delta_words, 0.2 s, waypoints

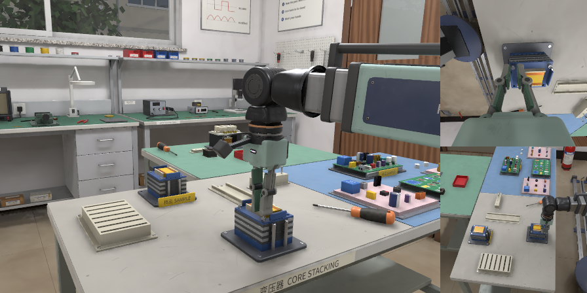R 85 242 662, 0 100 1, -53 -1 85, 13. Base. Camera 343, 0 19 98, 100 -2 0

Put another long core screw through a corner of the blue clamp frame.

R right 6 up 15 away 33 cw 1 B500500500
